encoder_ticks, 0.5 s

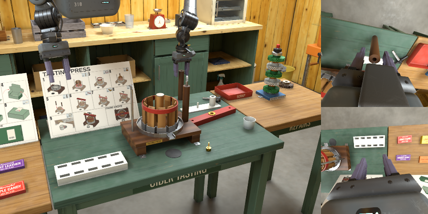R joints 115 56 -123 116 -63 -10 -33, 506 -299 1125, 34 -1 -94, 0 -100 1, 47. L joints 86 89 -127 125 -55 -23 -69, 239 416 934, 0 0 -100, 14 99 0, 54. Torso joints 717. Base. Camera 1603 -569 1518, -77 48 -42, 53 85 1
3355,2685,651,3373,1332,1933,1675,47,3026,3059,600,3475,1427,1791,1264,54,717,0,0,2048

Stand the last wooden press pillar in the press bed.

3355,2685,651,3373,1332,1933,1675,47,3031,3062,608,3483,1412,1793,1269,0,717,0,0,2048
